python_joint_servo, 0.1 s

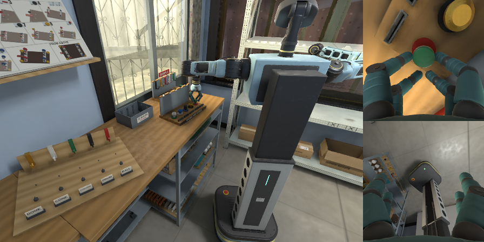R joints 122 84 -110 132 -80 97 1, 347 -300 271, 0 0 -100, -68 -73 0, 112, tips 19 -66 131, 19 66 131, -19 66 131, -19 -66 131. L joints 75 63 -95 78 -93 70 112, 496 419 62, 0 0 -100, -12 99 0, 33, tips 19 25 131, 19 -25 131, -19 -9 131, -19 11 131. Torso joints 822. Base. Camera -873 420 676, 85 7 -52, 9 -100 0
right.servo_j([2.125, 1.467, -1.916, 2.302, -1.390, 1.686, 0.019])
right.gripper.move(0.112)
right.move_thumb(0.019, -0.066, 0.131)
right.move_index(0.019, 0.066, 0.131)
right.move_middle(-0.019, 0.066, 0.131)
right.move_ring(-0.019, -0.066, 0.131)
left.servo_j([1.305, 1.106, -1.665, 1.363, -1.622, 1.220, 1.959])
left.gripper.move(0.033)
left.move_thumb(0.019, 0.025, 0.131)
left.move_index(0.019, -0.025, 0.131)
left.move_middle(-0.019, -0.009, 0.131)
left.move_ring(-0.019, 0.011, 0.131)
torso.move(0.822)
base.move(0.000, 0.000, 0.000)

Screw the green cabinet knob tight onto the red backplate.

left.move_thumb(0.019, 0.024, 0.131)
left.move_middle(-0.019, -0.007, 0.131)
left.move_ring(-0.019, 0.010, 0.131)
